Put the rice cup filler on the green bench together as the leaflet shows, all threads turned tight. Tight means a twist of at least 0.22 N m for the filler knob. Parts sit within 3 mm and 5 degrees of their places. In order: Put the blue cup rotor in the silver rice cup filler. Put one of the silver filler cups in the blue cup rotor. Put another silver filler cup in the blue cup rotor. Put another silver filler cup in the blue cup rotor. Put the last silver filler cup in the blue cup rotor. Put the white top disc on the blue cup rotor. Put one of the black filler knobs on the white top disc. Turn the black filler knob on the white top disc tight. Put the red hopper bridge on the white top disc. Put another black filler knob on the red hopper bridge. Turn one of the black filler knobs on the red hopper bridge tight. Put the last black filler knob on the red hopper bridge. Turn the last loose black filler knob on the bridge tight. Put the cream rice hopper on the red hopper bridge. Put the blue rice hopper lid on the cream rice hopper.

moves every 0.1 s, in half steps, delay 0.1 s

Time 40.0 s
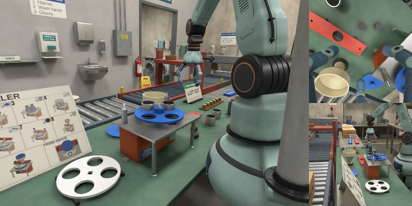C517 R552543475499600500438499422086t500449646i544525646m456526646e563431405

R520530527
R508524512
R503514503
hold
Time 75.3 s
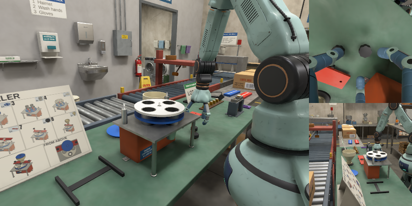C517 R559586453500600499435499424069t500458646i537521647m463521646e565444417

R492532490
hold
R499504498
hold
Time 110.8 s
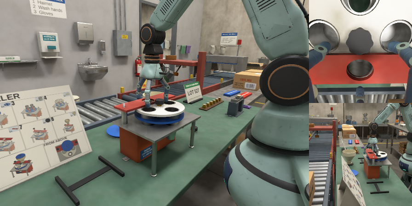C517 R501554429499600499405499469125t500432646i558531647m433538646e553434388

R500454500t500502500i499501500m508496500
R500466500
hold
hold
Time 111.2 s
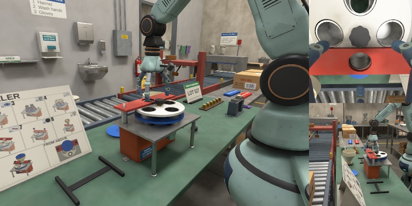C517 R501547429499600499405498469121t500432647i559534647m440535647e557432386

hold
R508490506t500504500i495497500m505497500
R519480512500498500500t500511500i490494500m510494500
R539476527500492500500i490494500m510494500
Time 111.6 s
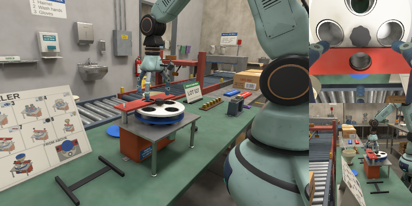C517 R502546430499600499405499469118t500433646i558534647m442534647e557432386

R559478541500486500500t500508500i490494500m510494500
R573482553500482500500t500505500i489494500m510494500
R582488558499480498500t500504500i489494500m511494500
R585498562499476498500t500506500i491495500m509495500
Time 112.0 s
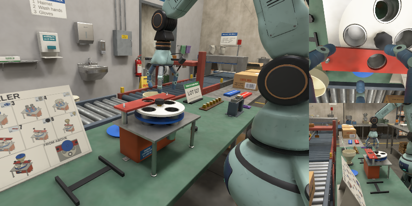C517 R514541438498600499408498460092t500444646i546526647m454527647e563430385

R585508562502474499500t500507500i496497500m504498500
R584520560502474499500t500508500i497498500m503498500
R582532560501472497500t500501500i498498500m503498500
R579546557501472497500t500506499i489494498m511494498
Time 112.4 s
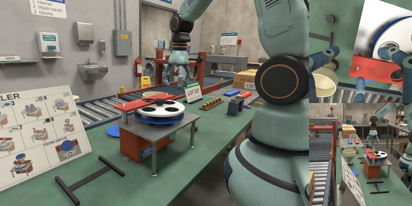C517 R532543450498600499417498444075t500452646i538522647m461522647e568430389

R572556554502472499500t500502500i497499500m502499500
R563568548502472499500t500511499i490495498m510494498
R556580540502474499500t500502501i505503501m495503501
R545592533504474499500
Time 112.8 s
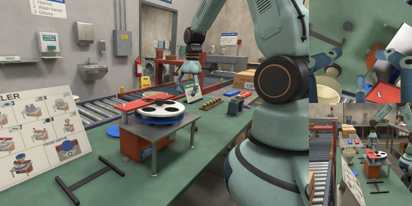C517 R548554462498600498431498427062t500457646i532519646m468519646e568434401

R537598527504474499500
R526602521501474497500t500499500
R518602515502476499500
R510590509502482499500
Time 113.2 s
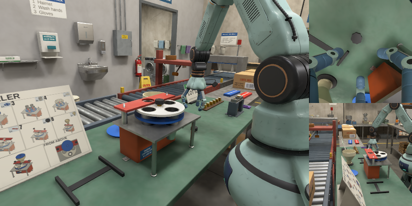C517 R557575468499600499447499415068t500457647i536521647m464521647e567443416

R507574502502486499500
R502554499502490499500
R500536500502494499500
R500518500
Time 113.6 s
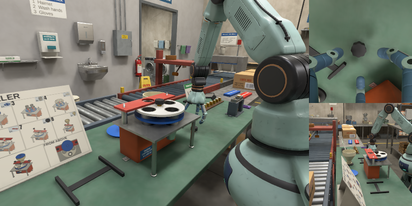C517 R558591469500600499457499410069t500457647i536521647m463521647e565452427

hold
R500500500
hold
Rt500505500i496497500m504497500
R503508501
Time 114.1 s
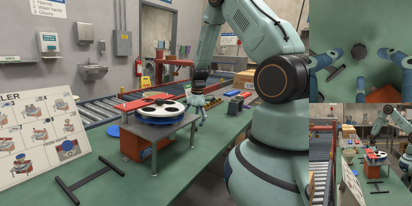C517 R559593469500600500458500409069t500457647i536521647m463521647e564454428

R506516504t500505500i496497500m504497500
R505522507t500505500i495498500m505498500
R504526505501500502500t500505500i495498500m505498500
R503528503t500505500i495498500m505498500
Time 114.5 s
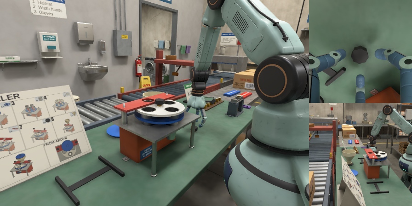C517 R559596470500600500458500409058t500463647i532518647m467518647e564456430

R501526502t500505500i496497500m505497500
R500520500t500505500i496497500m504497500
R499514498t500505500i496497500m504497500
Rt500505500i495497500m505497500
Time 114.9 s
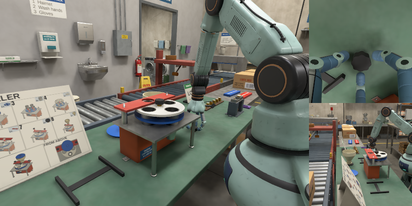C517 R560602470500600500458500409046t500469647i527515647m473516647e564460434

Rt500505500i495498500
Rt500505500i495497500m505497500
Rt500505500i495497500m505497500
Rt500501500i499499500m501499500
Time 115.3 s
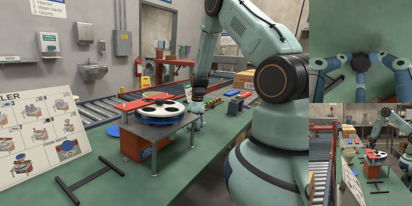C517 R560602470500600500458500409035t500475647i522513647m477513647e564461434

Rt500505498i493496497m507496497
Rt500510495i487492493m513493493
Rt500514494i483490491m518490491
Rm516491492
hold
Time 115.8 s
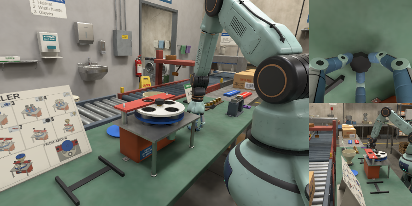C517 R560602470500600500458500409031t500477646i520512646m480512646e564460434

R500498500
R500486500
R500468500
R497442499500494500500
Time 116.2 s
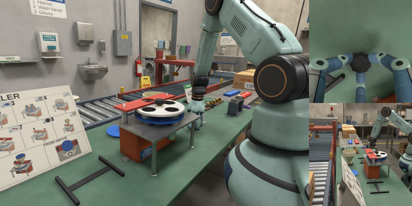C517 R560600470500600500458500409031t500477646i520512646m480512646e564460433

R492420496500488500500
R483404493499482498500
R473396490499478498500
R464396487498476501500
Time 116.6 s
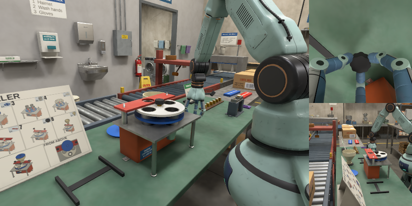C517 R557582469500600500467500406031t500477646i520512646m480512646e565449423

R458400483498474501500
R451404481499472498500
R442406480499470498500
R437410477498472501500
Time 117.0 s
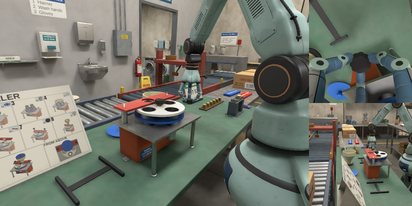C517 R547561465500600501487501401031t500477646i520512646m480512646e566438408

R434414474498472501500
R428422474498474501500i485490492m515490492
R424432471498476501500
R428450474498480501500
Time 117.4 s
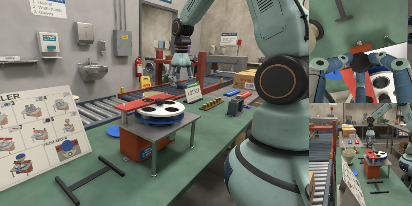C517 R532543460500600500507500400031t500477646i520512646m480512646e565433396

R437470477498484501500
R457494485498490501500
R476512491500494500500
R490514497501496502500
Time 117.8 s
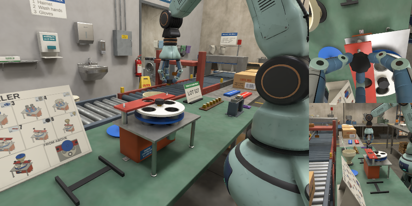C517 R520538456500600500518500402031t500477646i520512646m480512646e563433393

hold
hold
hold
hold
R500504500
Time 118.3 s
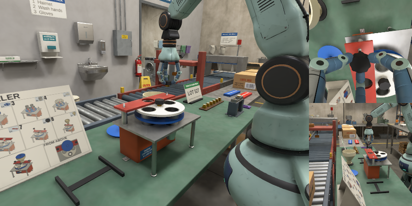C517 R520539456500600500519500402031t500477646i520512646m480512646e562433393

R500508500
R498512501
R498512501
R498510501
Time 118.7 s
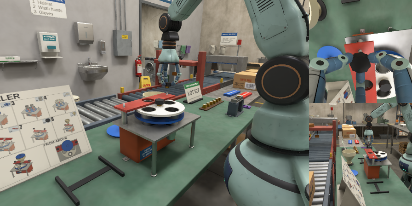C517 R519541456500600500519500402031t500477646i520512646m480512646e561433394

R500510500
R500510500t500513494i486490493m514490493
R500510500
R500512500
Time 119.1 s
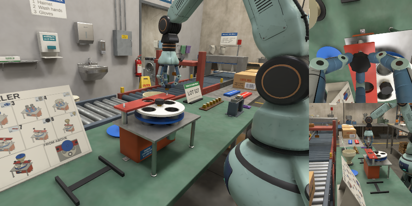C517 R519543456500600500519500402031t500477646i520512646m479511646e561434395

R500512500
R500510500
R500510500
R500510500
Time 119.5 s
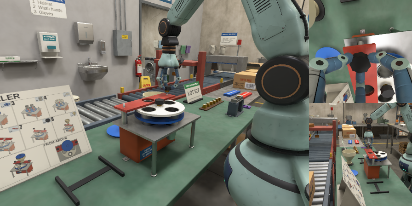C517 R519546456500600500519500402031t500477646i520512646m479511646e560435396

R500510500
R500510500
R500510500
hold
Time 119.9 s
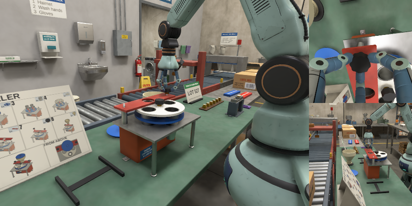C517 R519548456500600500519500402031t500477646i520512646m479511646e559435397

R500500500
hold
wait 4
R500500500500546500500
R500500500500592500500i486489493
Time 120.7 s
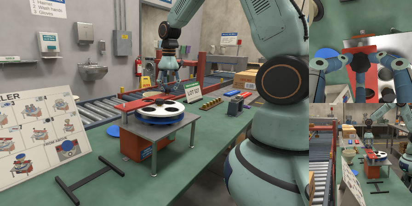C517 R519548456500600500514500401031t500477646i520511646m479512646e559435397

R500500500500608500500
R500500500500610500500
R500500500500610500500
R500500500498610501500
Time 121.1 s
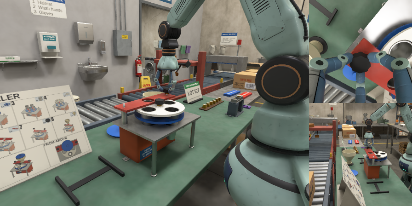C517 R519548456500600500438500421031t500477646i520511646m480512646e559435397

R500500500498608501500
R500500500500602500500
R500500500500566500500
hold
